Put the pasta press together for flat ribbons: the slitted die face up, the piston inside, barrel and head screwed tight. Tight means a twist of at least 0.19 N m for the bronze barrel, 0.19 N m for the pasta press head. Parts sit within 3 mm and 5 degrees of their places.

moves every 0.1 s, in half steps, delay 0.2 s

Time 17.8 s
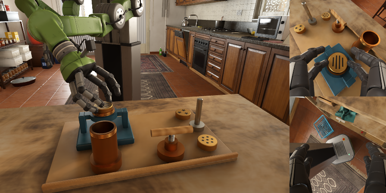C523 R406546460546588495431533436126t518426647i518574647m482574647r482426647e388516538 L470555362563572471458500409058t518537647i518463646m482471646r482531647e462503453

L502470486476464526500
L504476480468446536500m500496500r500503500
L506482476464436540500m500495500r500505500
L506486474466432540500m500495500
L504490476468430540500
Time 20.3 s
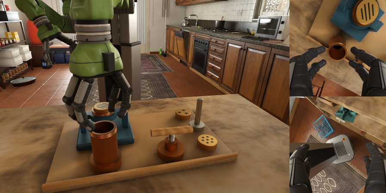C523 R406546460546588495431533436126t518426647i518574647m482574647r482426647e388515539 L475551333500600500571500571057t518537647i518463646m482464646r482536647e473481413

L500536508
L500534510
L498528510
L498516510
hold
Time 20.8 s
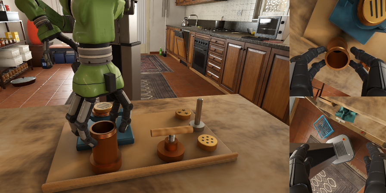C523 R406546460546588496431533436126t518426647i518574647m482574647r482426647e388515539 L475561333500600501571500570056t518536647i518464646m482464646r482536647e473485413

hold
hold
Lt500494500i500505500m500505500r500494500
Lt500489500i500511500m500510500r500490500
Lt500491498i500513498m500513498r500487497
Lt500499500i500501500m500501500r500499500
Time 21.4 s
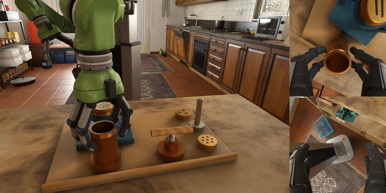C523 R406546460546588495431533436126t518426647i518574647m482574647r482426647e388515539 L475563333500600500571500570051t518533647i518466646m482466646r482533647e473486413

Lt500496499i500505499m500506499r500494499
Lt500484496i500520494m500521494r500478494
Lt500473490i500536485m500537485r500462484
Lt500468486i500543478m500544478r500456477
L498488510t500475490i500535485m500536484r500464484
L500468510t499483494i500525491m500527491r500474491e502494480
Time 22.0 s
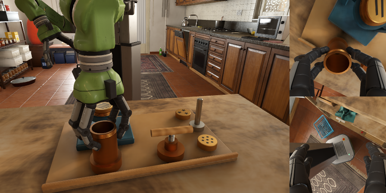C523 R406546460546588496431533436126t518426647i518574647m482574647r482426647e388515539 L475563333500600500571500570036t519526646i518473646m482472646r482527646e473486413

L500448516498482500500t499486496i500522493m500523493r500477493e504504488
L502438530500452500500t499485495m500524492r500477492e504510500
L504426542500424500500t499484495i500524492m500525491r500475491e506508506
L507416550500402500500e506494512
Re492504474 L507422556500392500500t499485495i500522493m500524492r500476492e506478516
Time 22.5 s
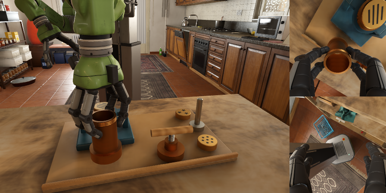C523 R406546460546588496431533436126t518426647i518574647m482574647r482426647e388516539 L475555335500600500559500581036t519526646i518473646m482472646r482527646e473489417

L509432560500392500500m500523492r500477492
L509446564502392500500t499486496i500521494m500522493r500478493e506482522
L509460568502390500500
L511474574502392500500i500520493m500521493r500479493e506508530
L511488578502396500500e508528532
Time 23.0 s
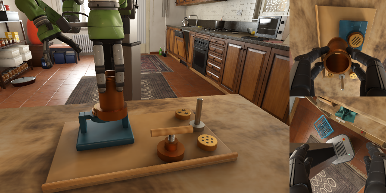C523 R406546460546588496431533436126t518426647i518574647m482574647r482426647e388516539 L478537349500600499466501594036t519526646i518473646m482472646r482527646e474486429

Re492504474 L509500572502410500500t500487496i500519494m500520494r500480494e506534528
L507504558502430500500
L506504540502456500500i500518494
L500502522500480500500m500519494
hold
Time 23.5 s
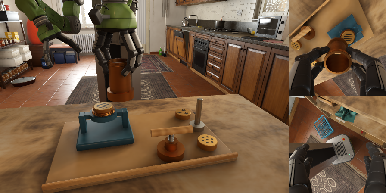C523 R406546460546588496431533436126t518426647i518574647m482574647r482426647e388516539 L481534366500600500406500535037t519526646i518473646m482472646r482527646e475490444

hold
L500464496
L494464492
L480464486
L466472480
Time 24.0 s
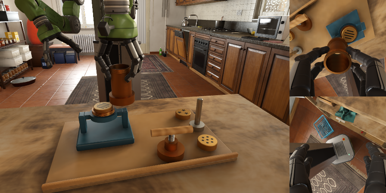C523 R406546460546588496431533436126t518426647i518574647m482574647r482426647e388516539 L481539369500600503404499526037t519526646i518473646m482472646r482527647e475492446

L454488474
L452506477
L460522488
L474516494
L488514502
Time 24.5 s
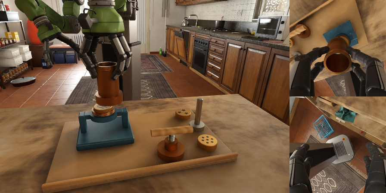C523 R406546460546588496431533436126t518426647i518574647m482574647r482426647e388516539 L472537363500600500404500526037t519526646i518473646m482472646r482527647e472490442

L496512508t499488496i501518495m501519494r501481494
L498514510
L500510508
hold
L498500506t499487496i501519494m501520494r501480494
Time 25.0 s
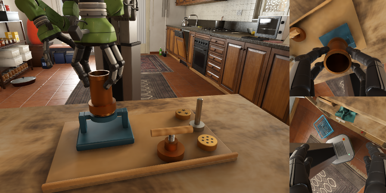C523 R406546460546588496431533436126t518426647i518574647m482574647r482426647e388516539 L468542361500600500404500526037t519526646i518473646m482472646r482527647e471492440

hold
hold
L498500508500526500500
L500502508500556500500
L502502508500582500500
L502500506500602500500
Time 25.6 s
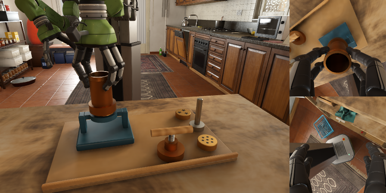C523 R406546460546588496431533436126t518426647i518574647m482574647r482426647e388516538 L468542361500600500408500539037t519526646i518473646m482472646r482527646e471493440

L502502504498612500500
L504502498498614498500t500483495i500519493m500521493r500474492
L506502498500612498500t500482494i500520492m500522492r500473491
L506502498500612500500i500520493r500472491
L508500498498612500500m500521493
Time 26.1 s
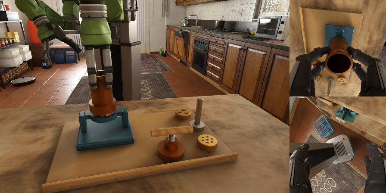C523 R406546461546588495431533436126t518426647i518574647m482574647r482426647e388516538 L468542362500600500482500598035t519528646i518476646m482475646r482530647e471497440

L508500496498614500500t499481494i500520493r500471490
L508502494498614498500i500522492m500522492
L510502494498612500500e502512472
L508502494498612500500e504504474
L508502492498612500500e502502476
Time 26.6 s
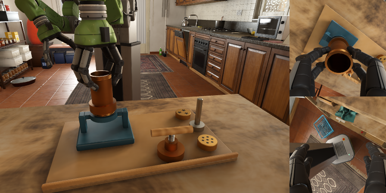C523 R406546461547588495431533436126t518426647i518574647m482574647r482426647e388516538 L468542362500600501578500563035t520527646i518476646m482475646r482529646e471501438

L506502492498612500500e502502478
L504504494498612500500e502502478
L502504494498614500500t498485495i500523492m500523492r500476492e502504480
L500504494498614500500e500504480
L498502494496612500500t498488496i500522493m500523493r500480493e500506480
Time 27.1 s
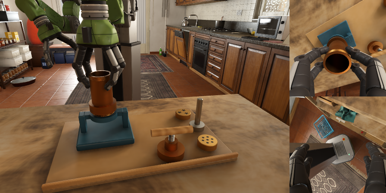C523 R406546461546588495431533436126t518426647i518574647m482574647r482426647e388516538 L469542361499600501593501462036t520524646i518472646m482472646r482526646e471501437

L496502494496612500500i500523494m500523494e500506480
L494502494498612500500t499490497i500523494r500483494e500504478
L494500494498612500500t499492497m500524494e500502480
L496500496496614500500i500523494m500524494r500486495
L496500498496610500500t499494498i500522495m500523495
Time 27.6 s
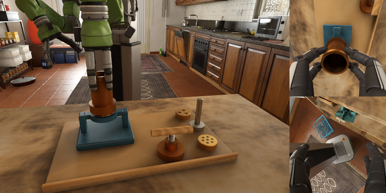C523 R406546461546588495431533436126t518426647i518574647m482574647r482426647e388516538 L469543361500600502512502401036t520521645i518469646m482468647r482522646e471501437

L498500498496592500500i500521495m500522495r500487496
L498500500498568502500r500488496
L500500498498538502500t499494498i500520495
L500500498t499494498m500521495r500488496
Lt499495498i500519496m500520495
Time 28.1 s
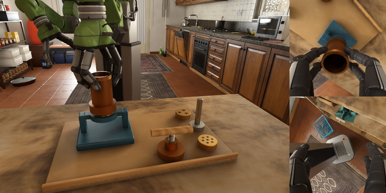C523 R406546461546588495431533436126t518426647i518574647m482574647r482426647e388516538 L468543361500600501434501424036t519521645i518469646m482468647r482523646e471504436

Li500518496r500488496
L500498502500500500500
hold
Lt500493498i500517496m500518496
hold
L500502500t500494498i500514497m500516497r500489497
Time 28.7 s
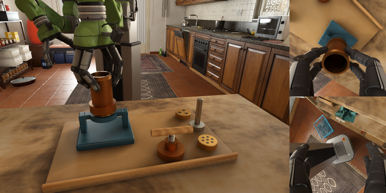C523 R406546460546588495431533436126t518426647i518574647m482574647r482426647e388516538 L468543361500600502432502426036t519522645i518470646m482468646r482524646e471504436

L500502500498500500500t500498499i500506499m500507499r500495499
L500502498498502500500t500501500i500500501m500499500r500501500
L500504496498500502500i500499500r500501500
L500504498498494502500t499502500i500499500m500499500r500502500
L500502502498474500500t500503500i500499499m500501500r500502500
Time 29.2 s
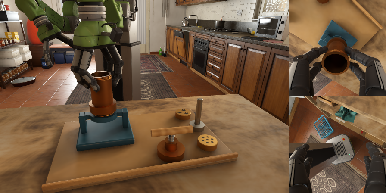C523 R406546461546588495431533436126t518426647i518574647m482574647r482426647e388516538 L468543361501600501431501427038t519523645i518469646m482467647r482525646e471504436

L498500506498450500500t500504500i500497500m500501500r500503500
L496500508500424500500i500497500r500503500
L496500508500402500500
L496498506498390500500m500504499
L496498506498388500500
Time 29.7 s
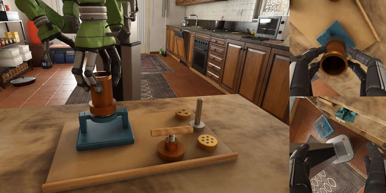C523 R406546460546588496431533436126t518426647i518574647m482574647r482426647e388516538 L469543360500600501460501408045t519527645i518465646m482461647r482528646e471503437

L498500506500388500500
L498500504500388500500i500503500
L498500506500388500500i500504499
L498500506500390500500m500502500
L498500506500390500500i500504499m500503501
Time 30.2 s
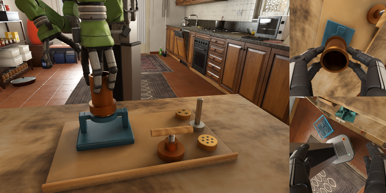C523 R406546460546588495431533436126t518426647i518574647m482574647r482426647e388516538 L468543360500600500560500420049t519527645i518462647m482464646r482529646e471497439

L498500508500388500500
L498500508498388500500i500503500e502492480
L498500508498390500500t500494499i500501500e502504478
L496502506500390502500i500499501e502504476
L494502506500388502500t499492499e502502474
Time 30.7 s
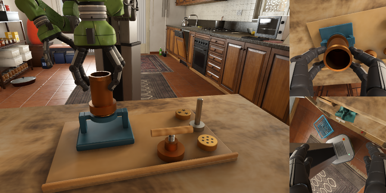C523 R406546460546588496431533436126t518426647i518574647m482574647r482426647e388516538 L469543360500600500599500512050t519532646i518466646m482467647r482529646e471492440

L494502504500388500500t499491499i500500501e500502476
L494502502500388500500t499489498i500503500e500502476
L494502502498390500500t500488498e502504476
L496502500498390500500t500487497e502504476
L498502500498390500500t500487497r500496499e502502476
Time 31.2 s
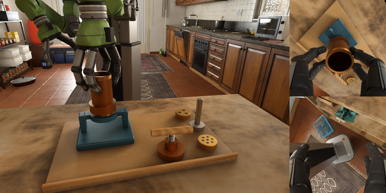C523 R406546461546588495431533436126t518426647i518574647m482574647r482426647e388516538 L469543361500600501539499592051t518533647i518466647m482467647r482531647e471492440

L498502500498390500500t500488497e502504476
L500502500498404500500t500489497r500493499
L502502502498428500500r500492499e502498476
L504502504500458500500t500494498r500491499
L504502504500484500500t500496499r500490499
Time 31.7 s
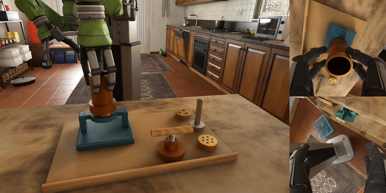C523 R406546460546588495431533436126t518426647i518574647m482574647r482426647e388516538 L467543361500600500444500583040t519524645i518468646m482467647r482534646e471491440

L504500504t500497499
Lt500498500r500490499
Lt500501501i500501500m500502500r500495500
L504502504498504500500t500503502i500505500m500505500r500499500
L504502504498508500500t500504502m500505500r500499500
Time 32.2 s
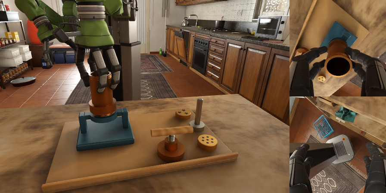C523 R406546460546588495431533436126t518426647i518574647m482574647r482426647e388516538 L468543361500600501428499570039t519523645i518468646m482467647r482533646e471491440

L502502504500528498500t500500501i500503499m500504499r500496499
L502502506500552498500t500487496i500517495m500517495r500478495
L502502506500580500500t499476491i500529489m500529489r500464488
L502502506500602500500i500527489m500528489r500462487
L504500504498614500500t499482494i500514495m500524492r500469491
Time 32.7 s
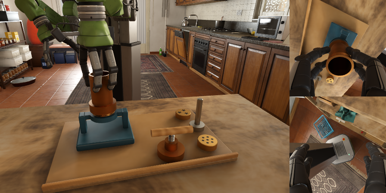C523 R406546460546588495431533436126t518426647i518574647m482574647r482426647e388516538 L468543361500600500450500587029t519524646i518480644m482473646r482535647e471492440

L506500502498618500500t499487496i500508498m500518495r500475494
L508500500500618498500t499490497i500503500m500513497r500480496
L508500496500618498500t499492497i500502499m500511497r500483496
L508500494498618500500t499493498i500501500m500509498r500485497
L508502494498616500500t499494498i500499500m500508498r500486498
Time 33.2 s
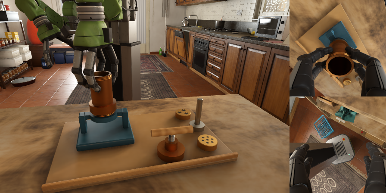C523 R406546461547588495431533436126t518426647i518574647m482574647r482426647e388516538 L467543362500600501550499586027t520524646i518481644m482473646r482534647e471496439

L508502494498618500500t499493498i500501500m500509498r500485497
L504502494498618500500i500503499m500510497
L502504494498616500500t498492498i500505499m500512497r500485497e502512474
L498504494500618500500i500506499m500513497r500485497
L496504494500618500500e500504476
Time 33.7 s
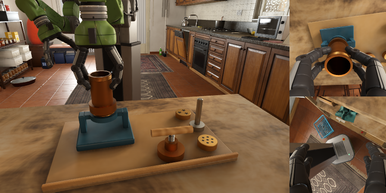C523 R406546461546588495431533435126t518426647i518574647m482574647r482426647e388516538 L469543362500600500600500497030t520523646i518478645m482472646r482532646e471501438

L494502494498618500500t498494498m500513497r500488497e500502478
L492502492498618500500t499496499i500505499m500511498r500490498e500502480
L490502492498616502500t499498499i500504499m500510498r500493498e500502478
L490500494498616502500t499499500r500495499e502504478
L490500496498618502500i500506499r500496499e500506480
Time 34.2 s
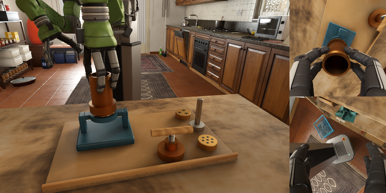C523 R406546461546589495431533436126t518426647i518574647m482574647r482426647e388516538 L470543362500600501535501406033t520521645i518472646m482467647r482527646e471501437

L490500500498618502500t499498499i500509498m500514497r500495499
L490500502498616502500t499497499i500511498m500516497r500494499
L492500502498600502500i500512498
L494500504498578500500t499496499m500517497r500493499
L494500504498546500500t500496499r500493498
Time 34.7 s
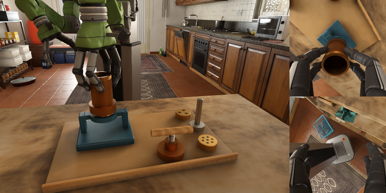C523 R406546460546588495431533436126t518426647i518574647m482574647r482426647e388516538 L469543361500600501438501422033t519521645i518472646m482466646r482527646e471504436

L494500504498520502500t500496499i500510498m500516497r500493498
Lt500497499i500508498m500515497r500494498
Lm500514497r500495498
L498498506500500500500t500498499i500507499m500513498r500495499
hold
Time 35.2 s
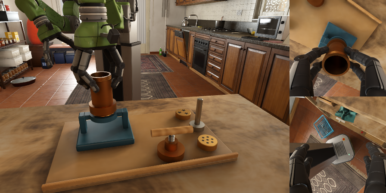C523 R406546460546588495431533436126t518426647i518574647m482574647r482426647e388516538 L469543361500600500423500436033t519521645i518472646m482467646r482527646e471505436

hold
Li500506499m500512498
L498498506500500500500
hold
L498498506m499511498
hold
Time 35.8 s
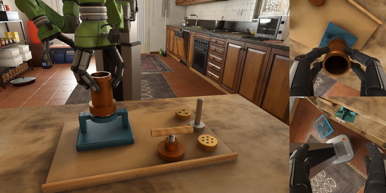C523 R406546460546588495431533436126t518426647i518574647m482574647r482426647e388516538 L469543361501600501424501435033t519523645i518473646m482468647r482528646e471505437

hold
L496500504498504500500t500498499i500503499m500506499r500496499
L494500502498508502500t500499500i500501500m500501500r500499500
L494500502500504502500t500501500i500499500m500499500r500501500
L496500502500494500500t500502500i500499500m500499500r500502500
L496502504500470500500t500503500i500499500m500499500r500503500
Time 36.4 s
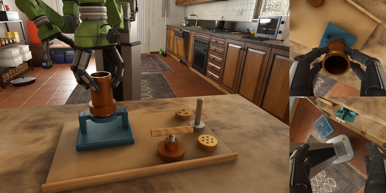C523 R406546460546588495431533436126t518426647i518574647m482574647r482426647e388516538 L469543361500600500422500438035t519522645i518472646m482466647r482528646e471505437

L498500504500444500500t500504500i500498500m500499500r500504500
L498500506500418500500i500498500r500502500
L498500508500396500500t500502500m500501500
L496500508498386500500
L496500506498384500500
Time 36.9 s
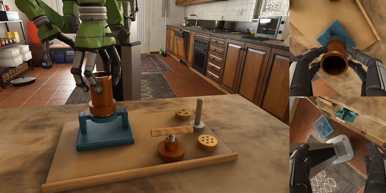C523 R406546460546588496431533436126t518426647i518574647m482574647r482426647e388516538 L469543360500600501461501408043t519527645i518468646m482462647r482532646e471503437

L496500504500384500500
L498502504500382500500i500503499m500502499
L498502504500384500500i500505499m500503500
L498500504500384500500m500504500e502486480
L500500504498384500500i500506499
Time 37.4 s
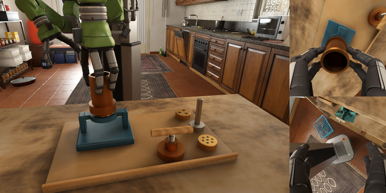C523 R406546460546588495431533436126t518426647i518574647m482574647r482426647e388516538 L468543360500600500563500422047t519527645i518465646m482464647r482532646e471497439

L500500504498384500500
L498500504500384500500i500506499
L498500504500384500500t500497500i500506500e502490476
L498502504500384500500e502504476
L496502504500384500500t500493499i500505500e502504476
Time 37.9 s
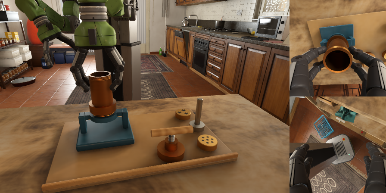C523 R406546460546588495431533436126t518426647i518574647m482574647r482426647e388516538 L469543360500600500595500530048t519532646i518468646m482467647r482532646e471492440

L496502504500382500500t499491498e502502476
L496502504498384500500t499489498i500502500e502504478
L496502504498384500500t499488498e502502478
L496502502498384500500t500487497i500498500e502502476
L498504500498382500500t500487497i500497500r500499500e502504476
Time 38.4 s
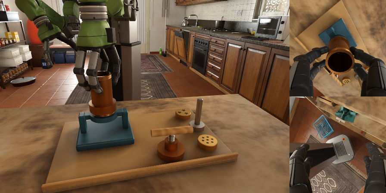C523 R406546461546588495431533436126t518426647i518574647m482574647r482426647e388516538 L469543361501600500528500596046t519534647i518472646m482467647r482532646e471492440

L500502500498388500500t500488497r500497500e502502476
L502502502500406500500t500489497e502504476
L504502502500428500500r500495500
L504500504498460500500t500493498r500494499e502506476
Lt500495499r500493499
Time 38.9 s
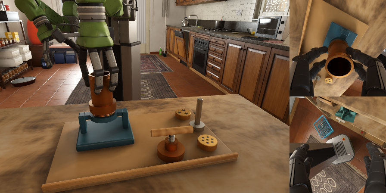C523 R406546460546588495431533436126t518426647i518574647m482574647r482426647e388516538 L468543360500600501432499574039t519524645i518469646m482467647r482535647e471492439

hold
Lt500497499r500493499
Lt499501501i500502501m500503500r500498500
L504500504500504498500t499503502i500504501m500505500r500499500
L504500504500510498500t499503502m500505500r500499500
L504502506500530500500t500496499i500507498m500508498r500491498
